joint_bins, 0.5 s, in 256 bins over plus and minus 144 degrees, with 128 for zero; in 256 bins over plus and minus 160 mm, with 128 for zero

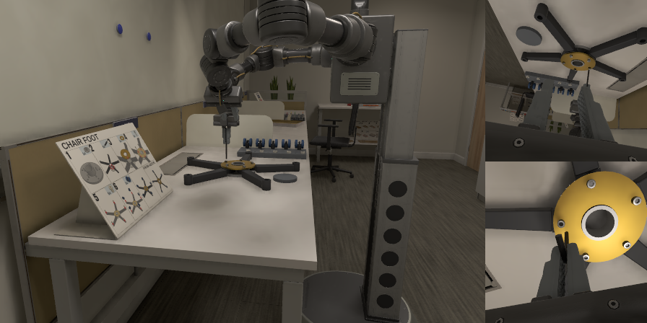R joints 91 12 -115 75 -66 6 66, 583 -145 144, 0 -1 -100, -100 3 0, 5. L joints 100 67 -107 116 -44 28 57, 450 267 306, 0 -71 -71, 100 0 0, 30. Torso joints 796. Base. Camera 142 1365 429, 23 -94 -24, -97 -24 0

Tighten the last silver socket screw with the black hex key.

131 125 122 130 134 132 90 0 128 128 128 128 128 128 128 69 128 128 128 128
